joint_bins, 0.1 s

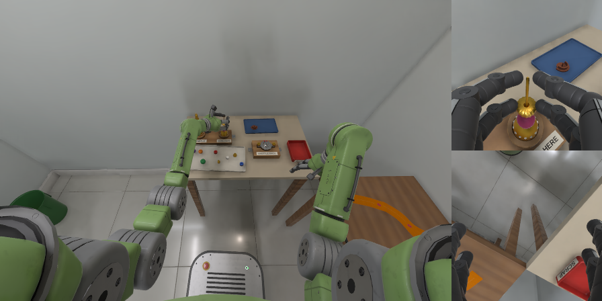R joints 20 -36 92 61 106 164 47, 409 -314 934, -1 0 -100, 78 63 0, 126, tips 18 -74 147, 18 74 147, -18 74 147, -18 -74 147. L joints -4 16 31 50 55 -55 58, 763 36 910, 72 -52 -47, -58 -81 0, 9, tips 18 13 146, 18 -12 145, -18 -18 146, -18 18 146. Torso joints 689. Base. Camera 107 2 1527, 59 2 -80, 4 -100 0

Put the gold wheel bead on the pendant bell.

128 128 128 128 128 128 128 255 128 128 128 128 128 128 128 128 128 128 128 128 128 129 125 126 130 131 123 19 128 128 128 128 128 128 128 128 128 128 128 128 128 128 128 128
